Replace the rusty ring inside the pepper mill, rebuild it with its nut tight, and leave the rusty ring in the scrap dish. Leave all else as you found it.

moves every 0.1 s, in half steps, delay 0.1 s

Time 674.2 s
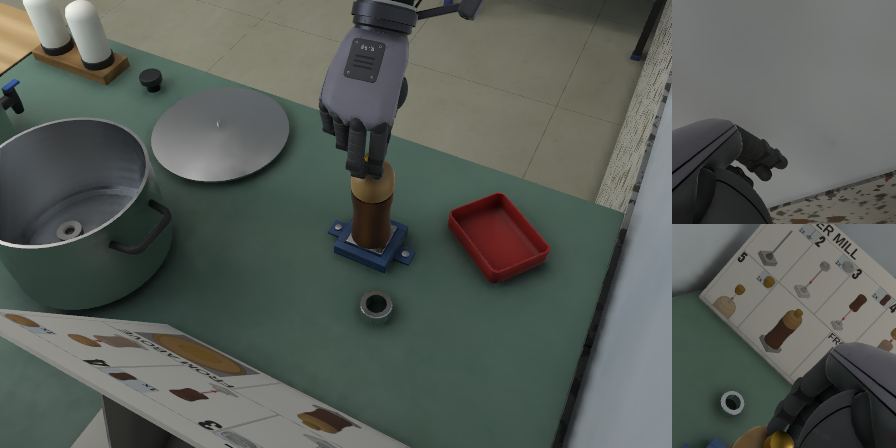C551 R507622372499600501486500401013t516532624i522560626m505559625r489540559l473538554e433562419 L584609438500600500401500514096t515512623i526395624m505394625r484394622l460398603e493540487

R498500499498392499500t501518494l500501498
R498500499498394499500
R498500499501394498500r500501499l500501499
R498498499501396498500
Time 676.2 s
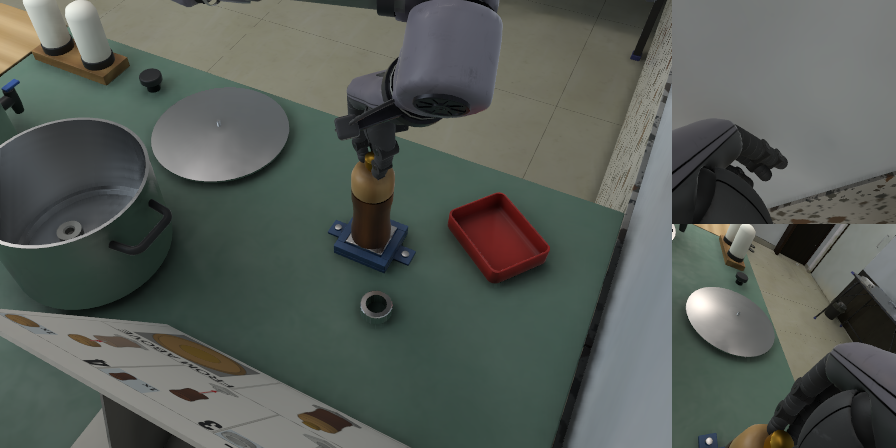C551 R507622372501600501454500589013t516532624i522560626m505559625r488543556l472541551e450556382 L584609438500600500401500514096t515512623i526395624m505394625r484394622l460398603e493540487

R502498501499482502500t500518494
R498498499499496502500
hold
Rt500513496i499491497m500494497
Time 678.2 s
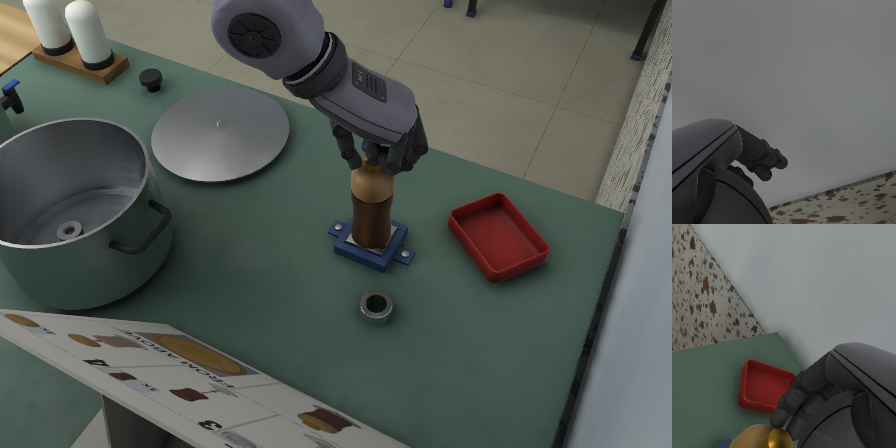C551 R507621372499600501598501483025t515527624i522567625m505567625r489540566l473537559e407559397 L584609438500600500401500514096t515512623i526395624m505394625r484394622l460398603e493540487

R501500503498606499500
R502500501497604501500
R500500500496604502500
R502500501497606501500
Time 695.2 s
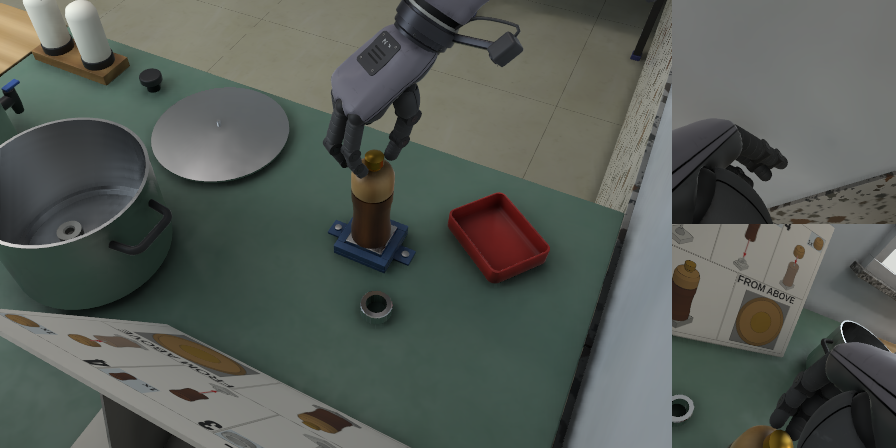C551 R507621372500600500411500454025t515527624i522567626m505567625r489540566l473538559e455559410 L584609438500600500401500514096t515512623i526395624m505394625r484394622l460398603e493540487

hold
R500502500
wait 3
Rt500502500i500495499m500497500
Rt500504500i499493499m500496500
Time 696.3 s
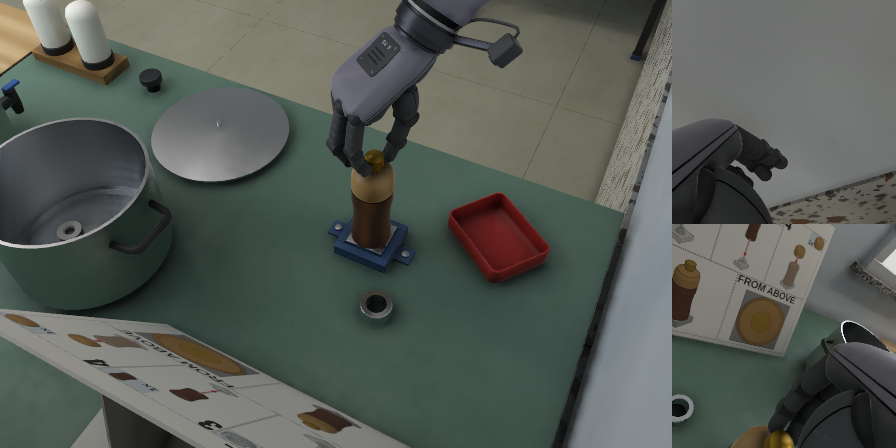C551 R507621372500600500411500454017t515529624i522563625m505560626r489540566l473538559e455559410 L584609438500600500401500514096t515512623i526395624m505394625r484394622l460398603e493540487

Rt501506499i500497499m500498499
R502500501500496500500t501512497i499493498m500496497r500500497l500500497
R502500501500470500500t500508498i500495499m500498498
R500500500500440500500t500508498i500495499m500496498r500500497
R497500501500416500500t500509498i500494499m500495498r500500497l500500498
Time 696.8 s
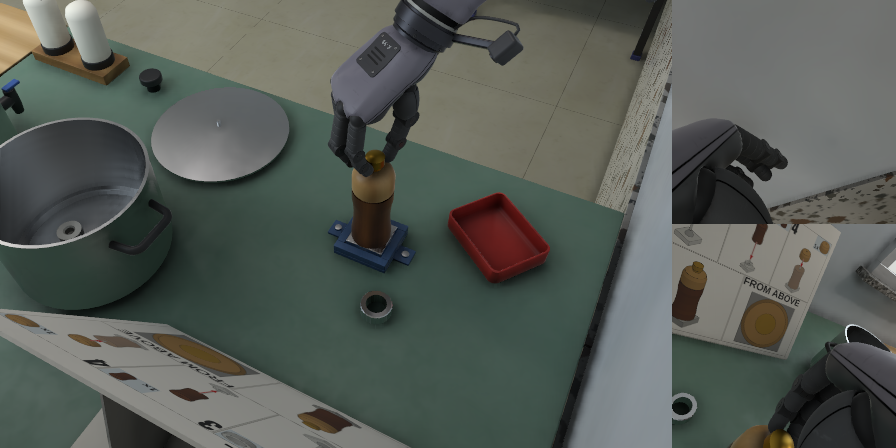C551 R508621372500600500419500441015t515531624i522562625m505560625r489540563l473538557e451560413 L584609438500600500401500514096t515512623i526395624m505394625r484394622l460398603e493540487

R499500502500402500500t500511497i499493498l500500498
R499500502500394500500t501513496i499492497m500494497r500500497l500500498
R499500502499394497500t501514495i499491497m500493497r500501497l500501498
R498500499499394497500t501515495l500501498
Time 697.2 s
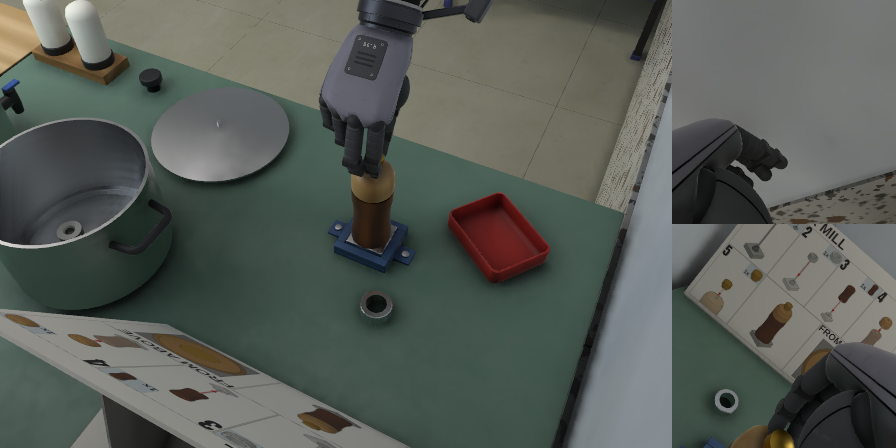C551 R508621373499600501477501403014t515532624i522561625m505559625r489540559l473538554e433562420 L584609438500600500401500514096t515512623i526395624m505394625r484394622l460398603e493540487

R498500499499394497500r500501498l500501498
R500498500501396498500r500501498l500501498
R497498501501394498500
R498500499499392497500
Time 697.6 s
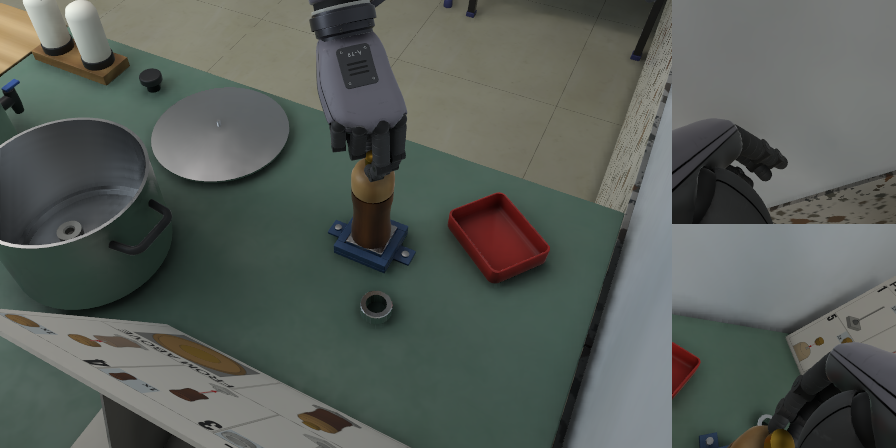C551 R507621373499600501551501414013t516532624i522561625m505559625r488541556l472539552e416562415 L584609438500600500401500514096t515512623i526395624m505394625r484394622l460398603e493540487

R500498500499394497500r500502499l500501499
R500498500501394498500
R500500500503394499500
R500498500503394499500
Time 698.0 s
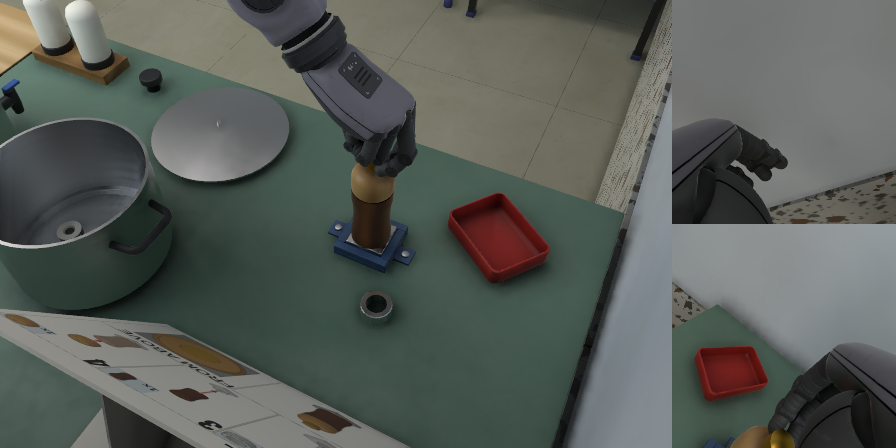C551 R507621373499600499597500474013t516532624i522561625m505559625r488543555l472540551e407560398 L584609438500600500401500514096t515512623i526395624m505394625r484394622l460398603e493540487

R500498500503394499500
R500498500503394499500
R500498500502392501500
R500498500502394501500
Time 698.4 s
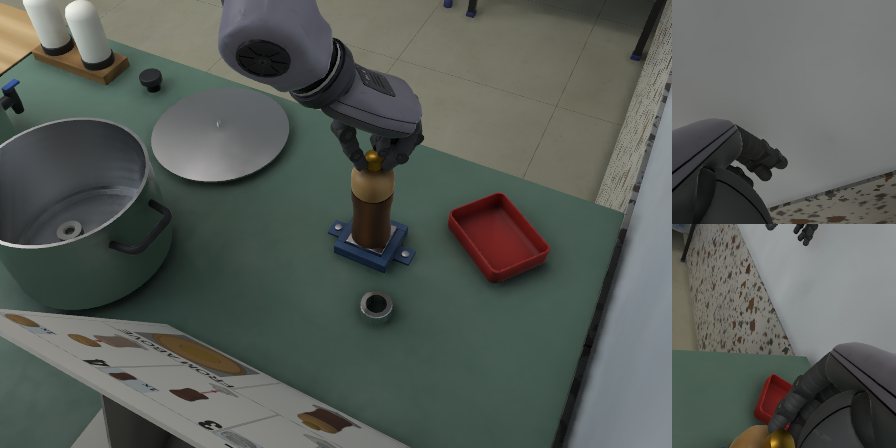C551 R507621372500600499587501549013t516532624i522561625m505559625r488543555l472540551e413555377 L584609438500600500401500514096t515512623i526395624m505394625r484394622l460398603e493540487

R500498500503394499500
R501498498504392500500
R501498498503392502500
R502498501501392503500
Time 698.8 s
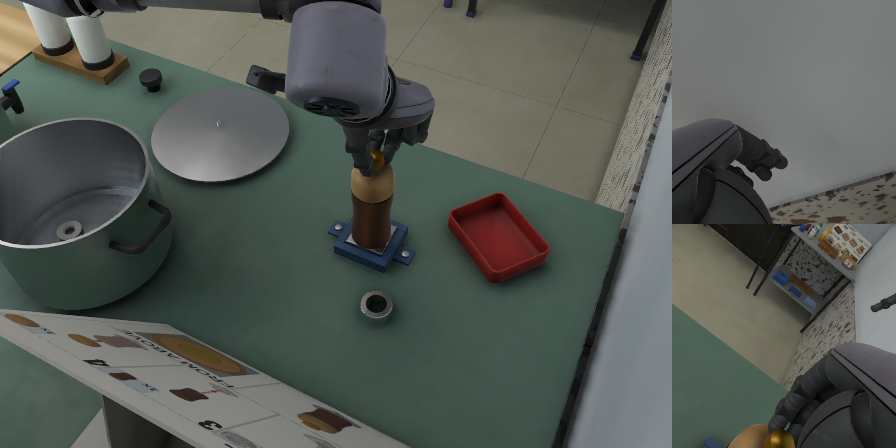C551 R507621372501600499529500596013t516532624i522561625m505559625r488543555l472540551e431555373 L584609438500600500401500514096t515512623i526395624m505394625r484394622l460398603e493540487

R502498501499394502500
R502498501501404503500
R500498500501422503500
R500498500501454503500
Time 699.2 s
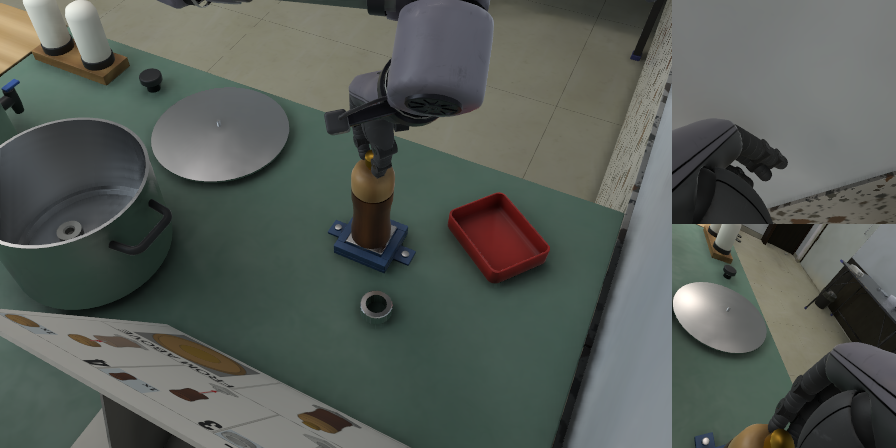C551 R507621373501600500459500591013t516532624i522561625m505559625r488543555l472540551e450556382 L584609438500600500401500514096t515512623i526395624m505394625r484394622l460398603e493540487

hold
R500498500499496502500t500514496i499491497m500495498
hold
Rt500511497i499493498m500496499
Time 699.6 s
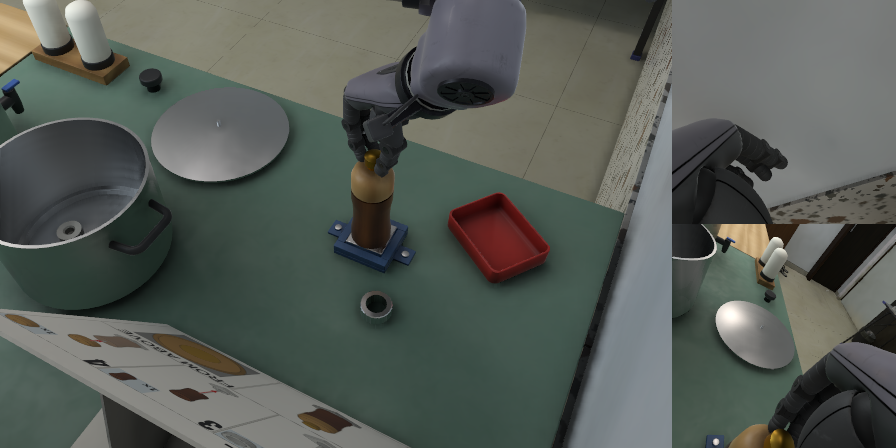C551 R507621373500600501446500584013t515532624i522561625m505559625r488543555l472540551e452556383 L584609438500600500401500514096t515512623i526395624m505394625r484394622l460398603e493540487

Rt500504499i500498499m500498499
R500500500498504499500t501500500i500501500m500500499
R500500500498530499500t501500500m500501500
R500500500500560500500t500499500i500501500m500501500
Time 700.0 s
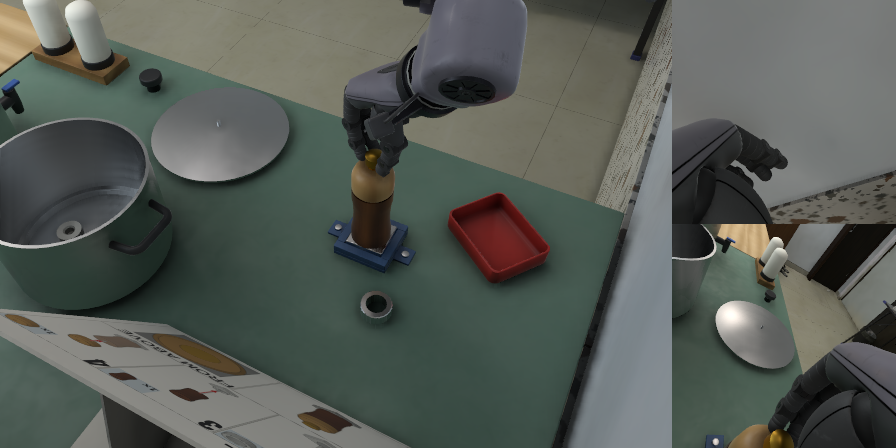C551 R508621373500600500450500586016t516530624i522563625m505560625r488543555l472540551e450556382 L584609438500600500401500514096t515512623i526395624m505394625r484394622l460398603e493540487

R499500497500584500500m500501500
R498500499500600500500t500498500i500503500m500503500
R497500501501604498500t500497500i500503500m500503500
R497500501501604498500
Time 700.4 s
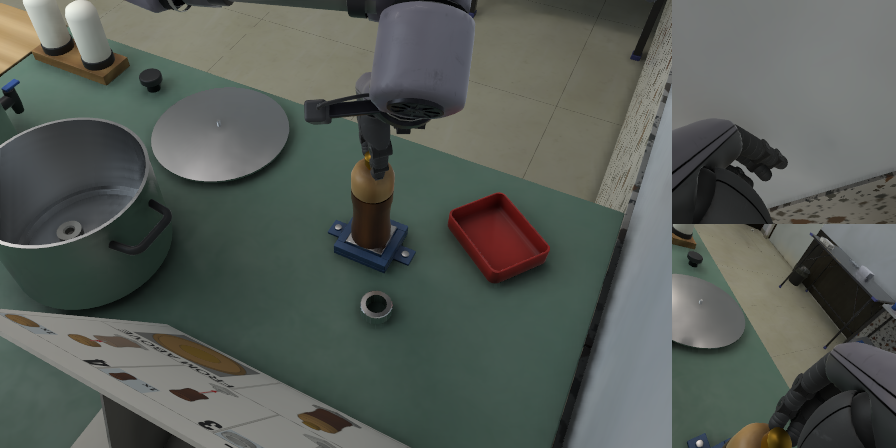C551 R508621372499600498510502599020t515529624i522565625m505562625r488543555l472540551e432556374 L584609438500600500401500514096t515512623i526395624m505394625r484394622l460398603e493540487

R497500501501604498500t500499500m500503500r500498504l500498503
R499500502502602497500m500503500r500497506l500499504
R499500502502604497500r500498507l500499505
R499500502499606497500r500499506l500499505
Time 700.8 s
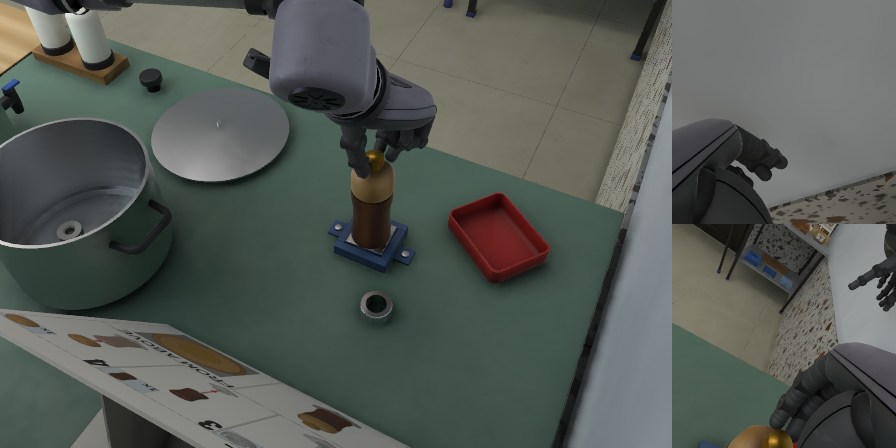C551 R507621372499600500575501566024t515527624i522566625m505566625r489541560l473539554e414555376 L584609438500600500401500514096t515512623i526395624m505394625r484394622l460398603e493540487

R500500500498608499500r500500504l500499504
R500500500498604499500i500501500r500500503l500499503
R500500500498604499500
R499502502498604499500
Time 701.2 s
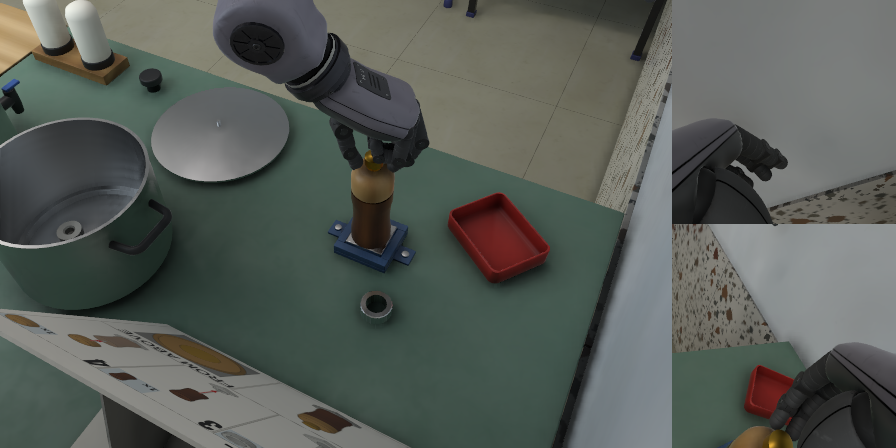C551 R507621372499600501600501495025t515527624i522567625m505567625r489540565l473538559e407559396 L584609438500600500401500514096t515512623i526395624m505394625r484394622l460398603e493540487

R499502502496606500500
R502500501496604500500
R502500501497604501500
R502500501497604501500
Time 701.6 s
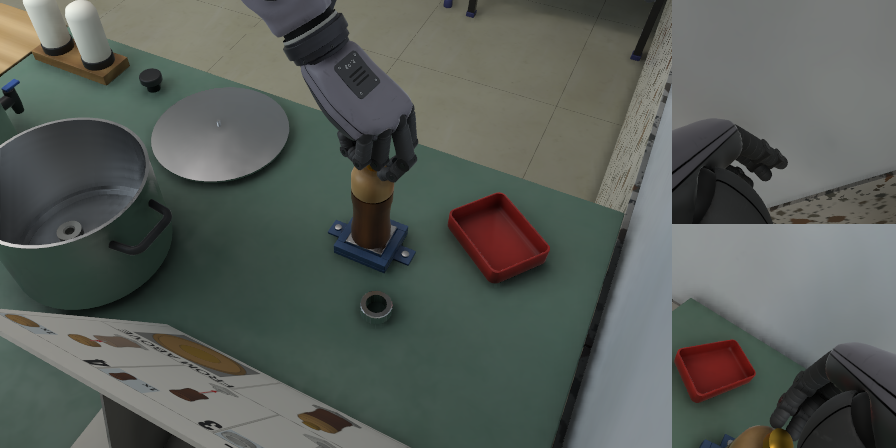C551 R507621372500600501568501427025t515527624i522567625m505567625r489540566l473538559e415561415 L584609438500600500401500514096t515512623i526395624m505394625r484394622l460398603e493540487

R500500500497604501500
R500500500499604502500
R500500500499604502500
R502500501498602503500
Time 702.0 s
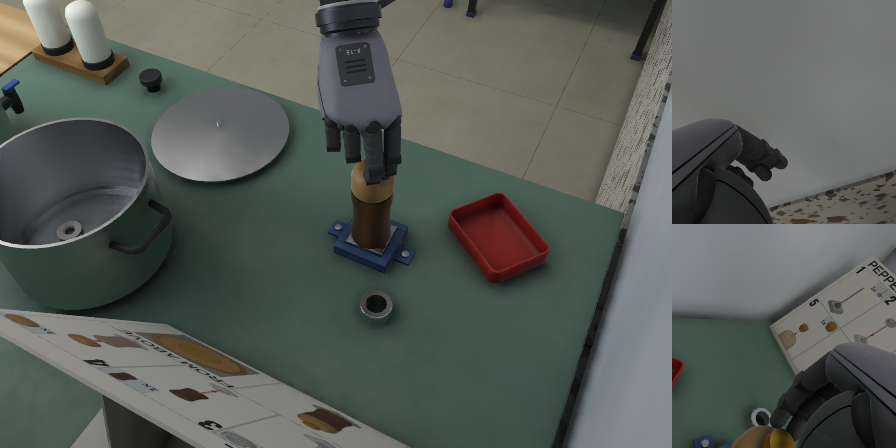C551 R507621372501600501501501400025t515527624i522567625m505567625r489540566l473538559e431562420 L584609438500600500401500514096t515512623i526395624m505394625r484394622l460398603e493540487

R502498501498594503500
R500498500500578504500
R498498499501546503500
R498498499501518503500
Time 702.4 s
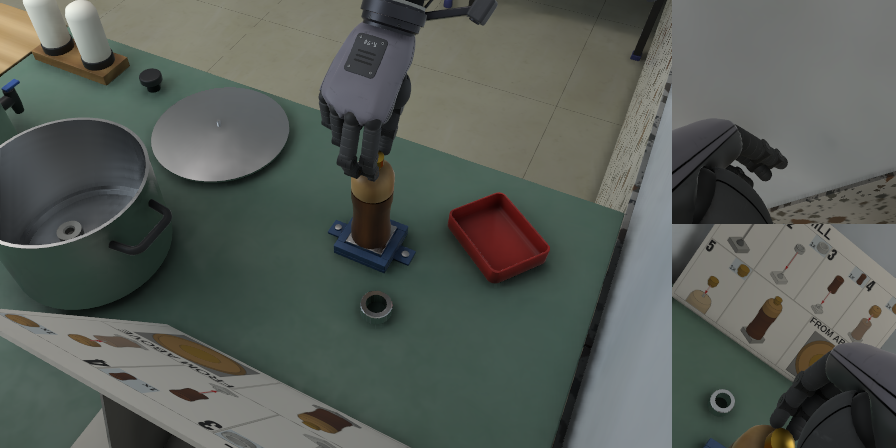C551 R508621372501600500442500418025t515527624i522567625m505567625r489540566l473538559e445561417 L584609438500600500401500514096t515512623i526395624m505394625r484394622l460398603e493540487

hold
hold
R500500500500498500500t500502500i500498500m500499500
Rt500505500i500495500m500496500
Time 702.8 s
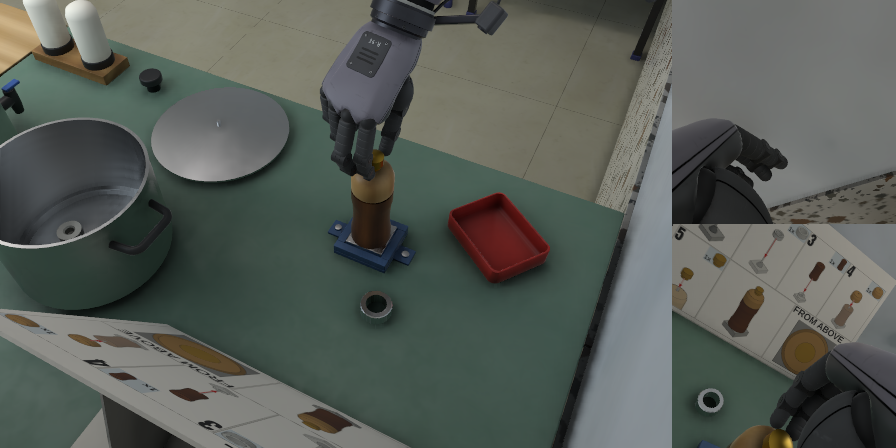C551 R507621372500600500439500420025t515527624i522567625m505566625r489540566l473538559e446561416 L584609438500600500401500514096t515512623i526395624m505394625r484394622l460398603e493540487

Rm500496500
Rt500504500i500495500m500496500
Rt500499500i500495500m500496500
Ri500499500m500496500
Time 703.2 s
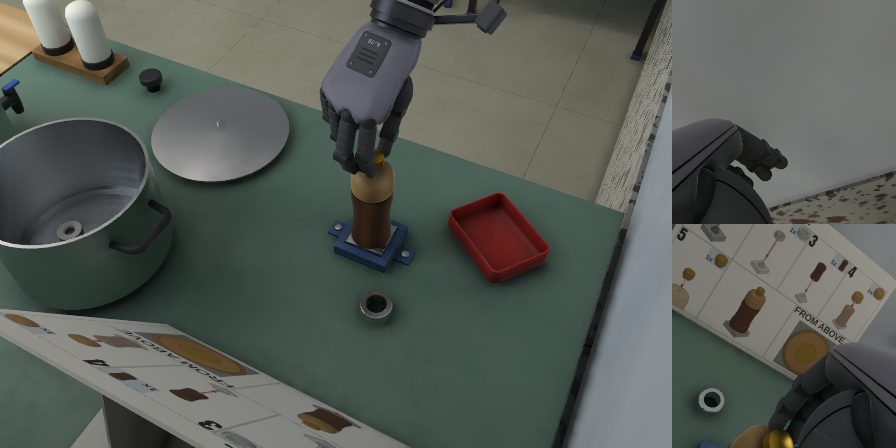C551 R507621373500600500440500420017t515530625i522563626m505562625r489540566l473538559e445561416 L584609438500600500401500514096t515512623i526395624m505394625r484394622l460398603e493540487

Rt500502499i500498499m500500499
R500500500500496500500t500510498i500496499m500499499r500500499l500500499
R500500500500472500500t501516496i499493498m500496498r500500497l500500497
R500500500500444500500t501516495i499492497m500494497
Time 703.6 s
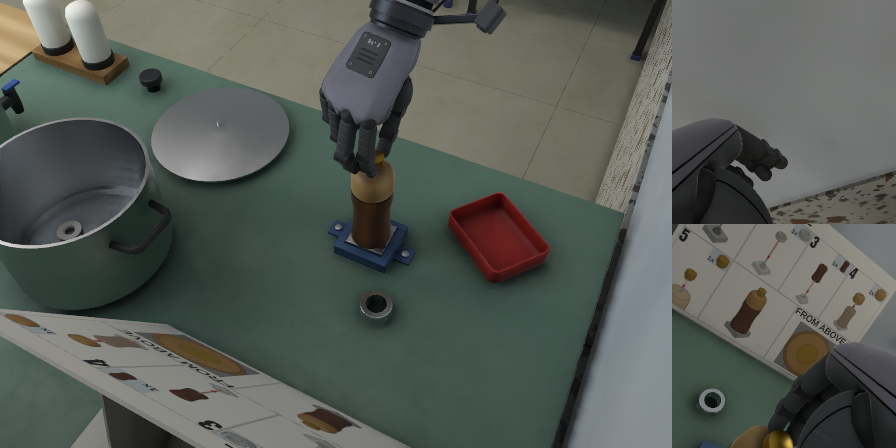C551 R508621372500600500446500416015t515532624i522562626m505561625r489540565l473538558e444561417 L584609438500600500401500514096t515512623i526395624m505394625r484394622l460398603e493540487

R499500502500420500500t502516495i499490497m500493497r500500497l500500498
R500500500500406500500t502517495i499490497m500493497r500500497l500500498
R498500499499402497500l500500498
R498500499499400497500r500500497l500500498
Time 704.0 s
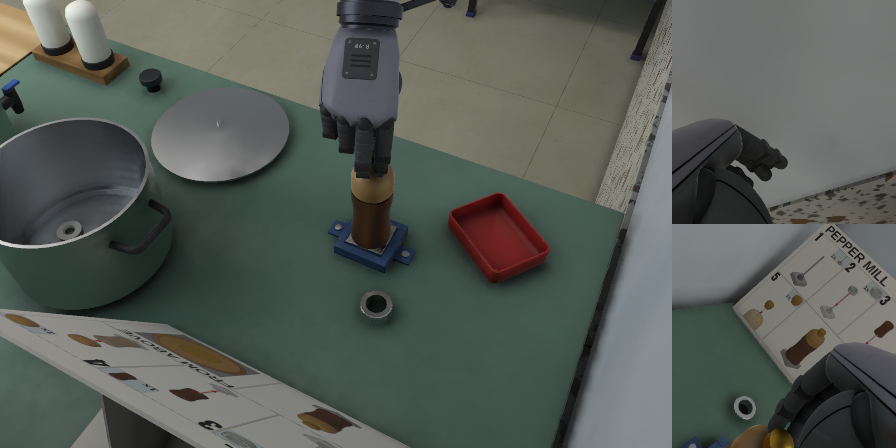C551 R507621373499600500508500400014t515532624i522562626m505560624r489540561l473538555e427562420 L584609438500600500401500514096t515512623i526395624m505394625r484394622l460398603e493540487

R500500500501402498500l500501498
R501500498501398498500m500494498r500501497l500501498
R501500498501400498500
R500500500501400498500r500501498l500501498
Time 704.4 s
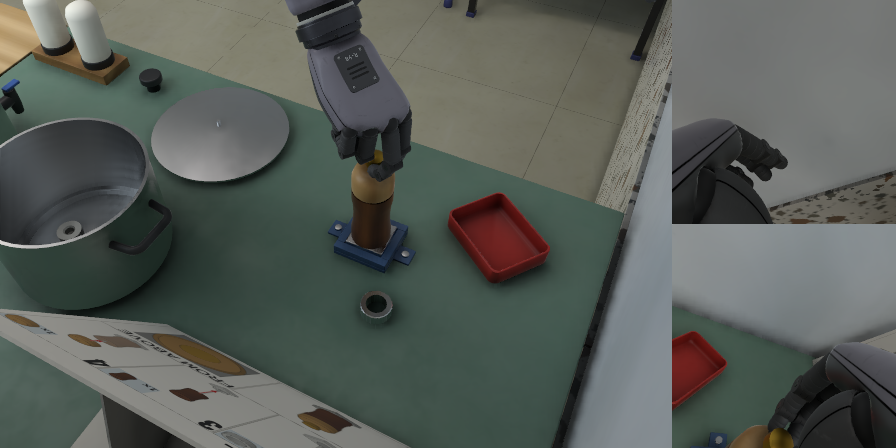C551 R507621372499600500572501431014t515532624i522562626m505560624r488541558l473539553e413561413 L584609438500600500401500514096t515512623i526395624m505394625r484394622l460398603e493540487

R500500500501400498500
R500500500501400498500
R500500500501402498500r500501499l500501499
R502500501503402499500
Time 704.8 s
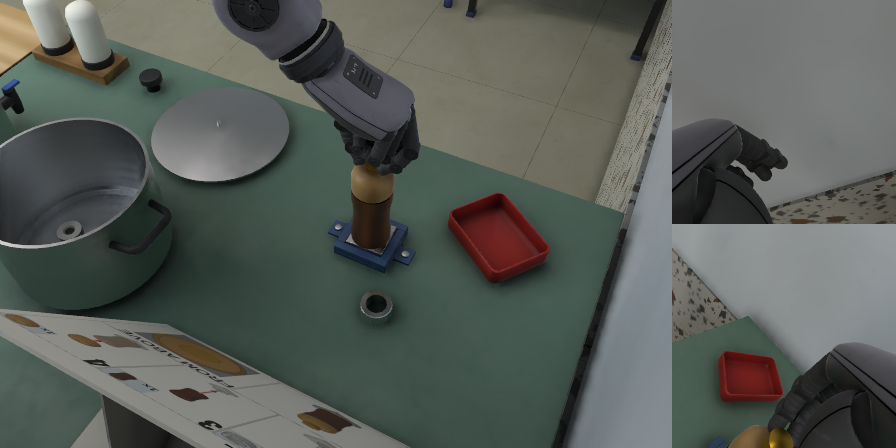C551 R507621372499600498600501496013t515532624i522562626m505560625r488542556l472540551e407559394 L584609438500600500401500514096t515512623i526395624m505394625r484394622l460398603e493540487

R502498501503412499500
R500498500503426499500
R500496500503456499500
R502492501504484500500
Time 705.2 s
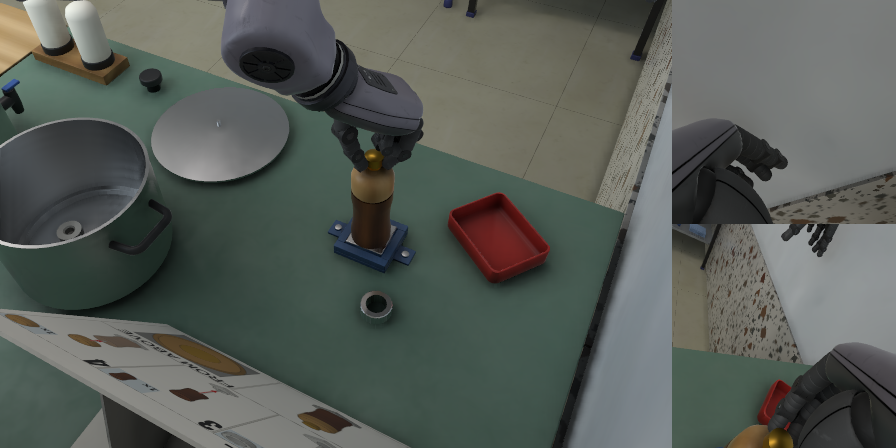C551 R507620372500600499589500546014t515532624i522562626m505560625r488543556l472540550e410556379 L584609438500600500401500514096t515512623i526395624m505394625r484394622l460398603e493540487

R501492503t501514496i499491497m500496498
R500492500t501511497m500497499
R500494500500500500500i499492498
R500498500
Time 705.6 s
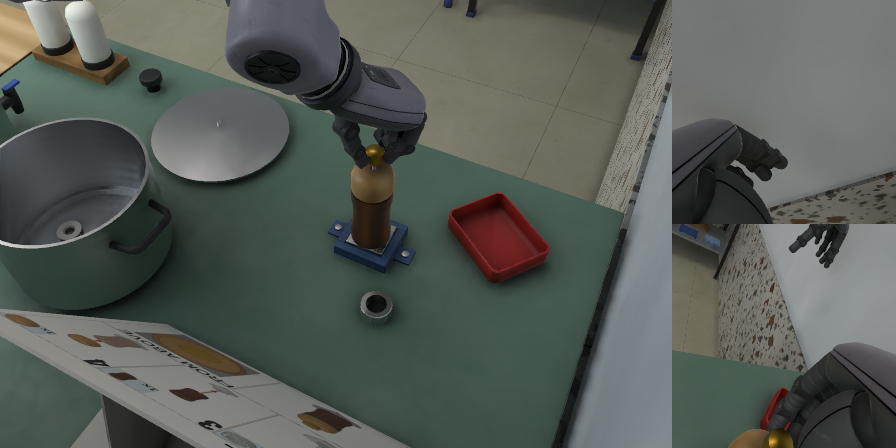C551 R507619372500600500588500547014t515532624i522562626m505560625r488543556l472540550e410555378 L584609438500600500401500514096t515512623i526395624m505394625r484394622l460398603e493540487

hold
hold
R500490500
R497480505
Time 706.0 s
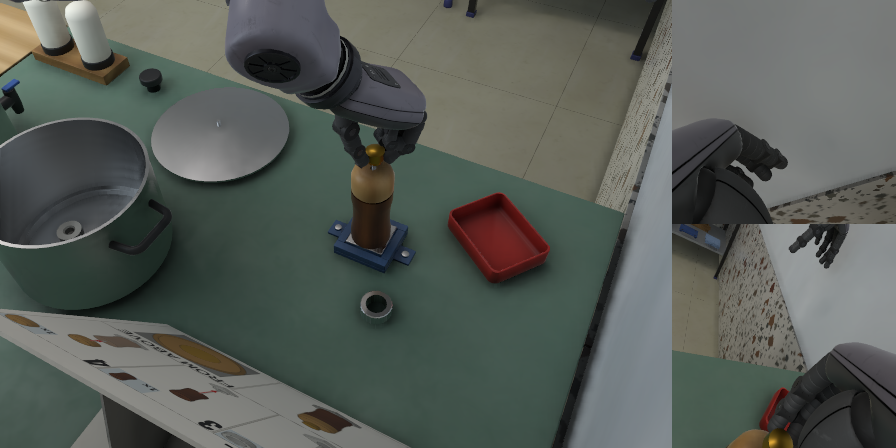C551 R507618373500600500588500547014t515532624i522562626m505560625r488543556l472540550e410555377 L584609438500600500401500514096t515512623i526395624m505394625r484394622l460398603e493540487

R490484524
R479498548
R472520572
R465538582
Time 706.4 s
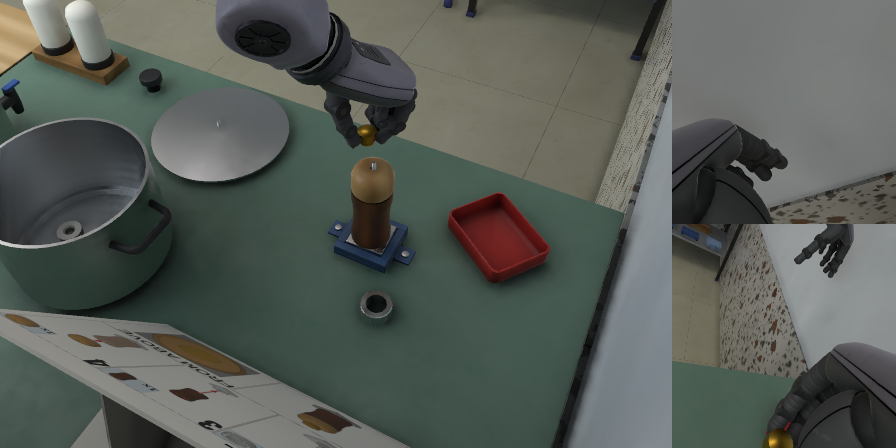C551 R503618382500600500588500547014t515532624i522562626m505560625r488543556l472540550e405557386 L584609438500600500401500514096t515512623i526395624m505394625r484394622l460398603e493540487

R465552582
R465564579
R470572571
R473580566
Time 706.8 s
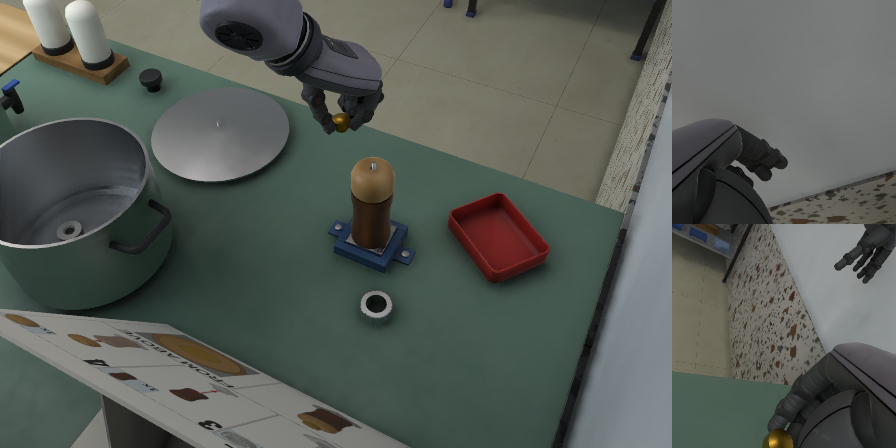C551 R496631399500600500588500547014t515532624i522562626m505560625r488543556l472540550e402559407 L584609438500600500401500514096t515512623i526395624m505394625r484394622l460398603e493540487

R481586549t502513496i499491497m500496498
R485590535t502514496m500495498
R490584520t502516495i499490496m500494498
R496568507t502517494i499489496
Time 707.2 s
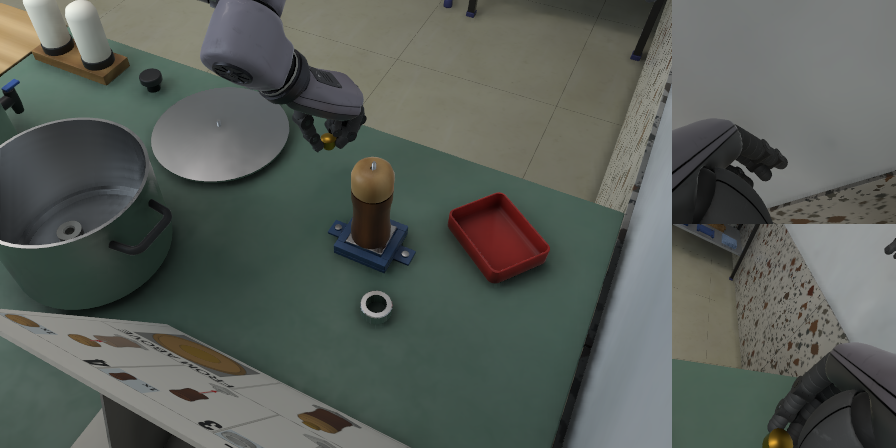C551 R493650407500600500588500547014t515532624i522561626m505560625r488543556l472540550e407560414 L584609438500600500401500514096t515512623i526395624m505394625r484394622l460398603e493540487

R500544500
R500524500
R500510500
Rt502511497i499492498m500497499
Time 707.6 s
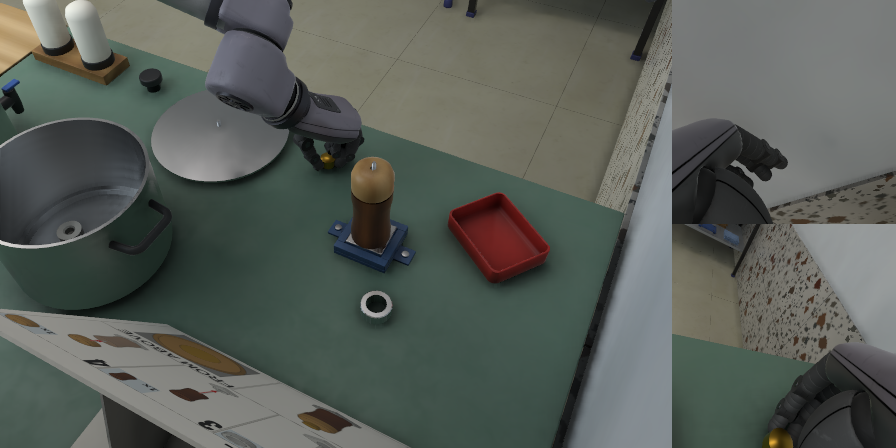C551 R493656407500600500588500547013t515532624i522561626m505560625r488543556l472540550e410561413 L584609438500600500401500514096t515512623i526395624m505394625r484394622l460398603e493540487

hold
Ri499492497
Rt501509498i499493498m500498499
Rt500503499i500498499m500499499
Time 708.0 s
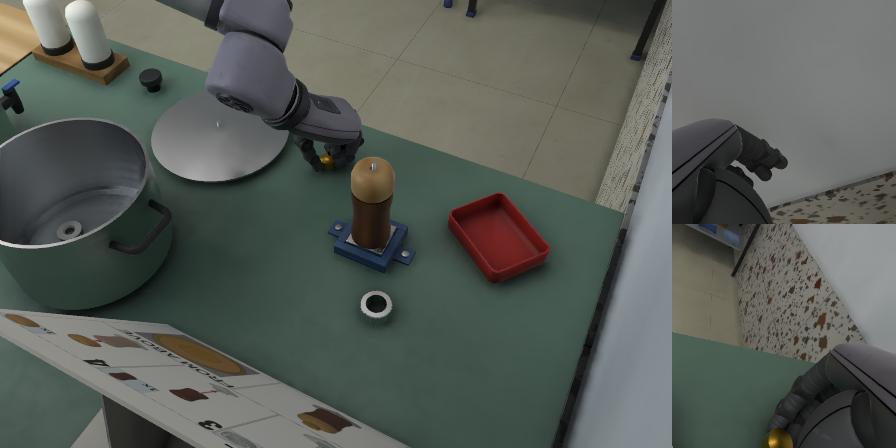C551 R493656407500600500588500547014t516531624i522562626m505560625r488543556l472540550e410561413 L584609438500600500401500514096t515512623i526395624m505394625r484394622l460398603e493540487

Rt500500499i500501500m500501500
Rt500499500
Ri500501500m500501500
Ri500501500m500501500
